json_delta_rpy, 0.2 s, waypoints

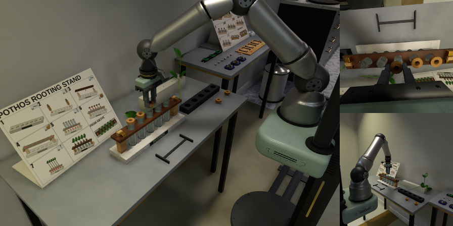R 547 311 952, -1 0 -100, 1 100 0, 31. Camera -62 992 1523, 49 -66 -57, -80 -60 0

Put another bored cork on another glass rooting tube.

{"arm": {"position": {"x": 2.6, "y": 5.2, "z": -3.7}, "rotation": {"roll": 0.2, "pitch": -0.3, "yaw": 0.0}, "grip": 0.19}}
